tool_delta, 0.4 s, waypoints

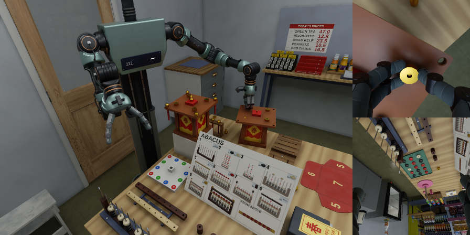R -205 397 576, 28 83 -49, 87 0 50, 126, tips 0 -75 146, 12 74 147, -12 74 147. L 396 601 1075, 0 100 0, -3 0 100, 15, tips 0 16 144, 12 -15 146, -12 -16 146. Base. Camera 795, -4 52 86, 100 8 0

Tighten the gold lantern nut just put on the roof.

R500500500i500500500m500500500 L497499499500500606485t500490496i500510496m500507498 B500500500
